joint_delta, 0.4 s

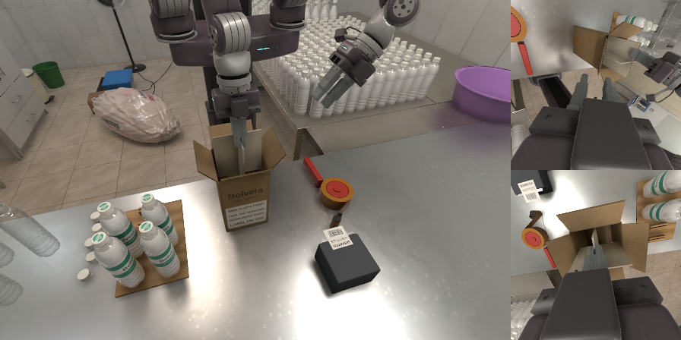R joints -13 32 21 93 -5 27 18, 498 -96 326, 15 0 -99, -2 -100 0, 2. L joints 10 33 15 97 49 55 -47, 468 122 384, 0 -63 -77, -1 -77 63, 30. Torso joints 973. Base. Camera 952 -189 690, -68 19 -71, 28 96 -1

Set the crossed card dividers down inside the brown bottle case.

R500579538466475413526498 B500500500
